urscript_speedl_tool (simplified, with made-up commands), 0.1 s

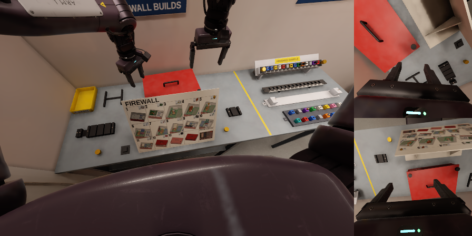R 119 325 439, 0 100 0, -99 0 -17, 110. L -190 422 444, -1 100 0, -49 -1 -87, 60. Base. Camera 665, 0 87 49, 100 0 0

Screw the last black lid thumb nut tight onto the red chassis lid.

right: speedl(in_tool([0.000, 0.000, 0.000, 0.00, 0.00, 0.00]), a=5)
right: rq_move(0)
left: speedl(in_tool([-0.008, 0.018, 0.005, 0.00, 0.00, 0.00]), a=5)
left: rq_move(116)
set_base([0.000, 0.000, 0.00])
